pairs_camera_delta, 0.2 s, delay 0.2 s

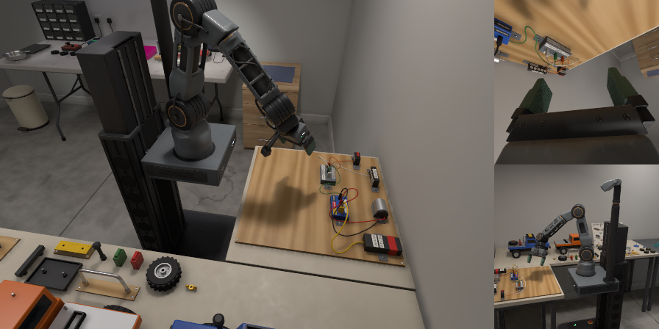R 165 -70 951, 42 43 80, -70 -40 59, 94. Base. Camera 707, -1 -78 -63

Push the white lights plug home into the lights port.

done
